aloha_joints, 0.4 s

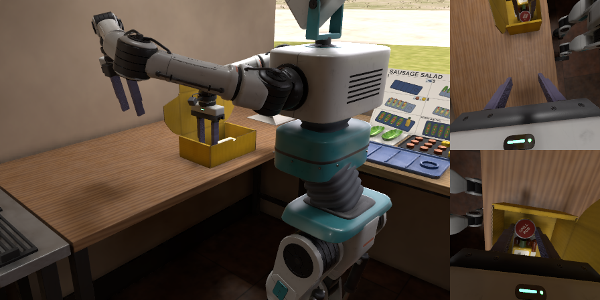R joints 92 -2 -105 65 -81 78 -28, 497 48 47, -1 0 -100, 100 7 -1, 56. L joints 117 55 -106 76 -64 94 -65, 513 341 245, 1 -24 -97, -100 -7 0, 71. Torso joints 385. Base. Camera -531 925 550, 68 -64 -36, -68 -73 0
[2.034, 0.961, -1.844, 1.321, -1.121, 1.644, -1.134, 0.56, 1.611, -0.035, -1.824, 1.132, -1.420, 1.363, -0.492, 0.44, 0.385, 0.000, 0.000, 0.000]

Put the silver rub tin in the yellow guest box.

[2.030, 0.956, -1.845, 1.312, -1.120, 1.644, -1.139, 0.56, 1.554, -0.050, -1.853, 1.098, -1.450, 1.318, -0.503, 0.60, 0.385, 0.000, 0.000, 0.000]
